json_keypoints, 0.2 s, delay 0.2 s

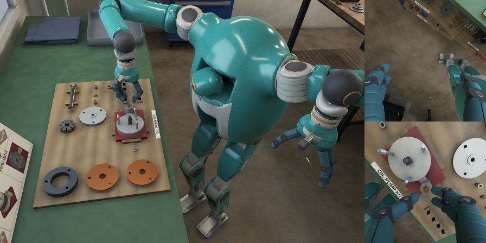R 341 -228 111, 0 0 -100, 50 -86 0, 22, tips 0 -20 145, 12 19 147, -12 19 147. L 233 399 265, 1 0 -100, 0 -100 0, 126, tips 0 75 145, 12 -74 147, -12 -74 147. Base. Camera 787 511 822, -51 -50 -69, -75 66 7
{"right": {"points": [341.0, -227.8, 230.8, 330.8, -209.6, 110.7, 352.0, -245.9, 110.8], "thumb": [0.0, -20.1, 145.4], "index": [11.5, 19.1, 146.6], "middle": [-11.5, 19.0, 146.7]}, "left": {"points": [231.8, 398.5, 384.9, 233.0, 325.9, 264.6, 233.1, 472.0, 265.1], "thumb": [0.0, 75.1, 145.4], "index": [11.5, -74.0, 146.5], "middle": [-11.5, -74.0, 146.5]}, "base": [0.0, 0.0, 0.000]}

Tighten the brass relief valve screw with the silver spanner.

{"right": {"points": [341.1, -227.9, 230.4, 318.0, -188.1, 110.3, 364.6, -267.6, 110.4], "thumb": [0.0, -51.4, 150.5], "index": [11.5, 54.4, 150.7], "middle": [-11.5, 54.3, 150.8]}, "left": {"points": [231.8, 398.5, 384.9, 233.0, 325.8, 264.6, 233.1, 471.9, 265.1]}, "base": [0.0, -0.2, 0.000]}
